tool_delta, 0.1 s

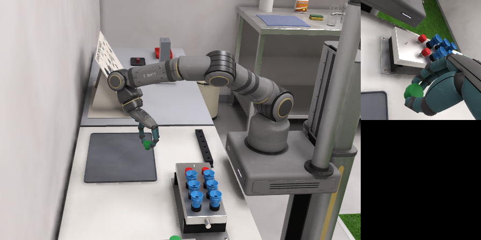R -68 670 1167, 0 100 0, 81 0 -59, 20, tips 13 22 104, 20 54 105, 5 55 105. Base. Camera 812, 2 45 89, 100 -5 0

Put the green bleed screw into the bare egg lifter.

R503530506499499477485t502519494i498490497m500491496 B500500500
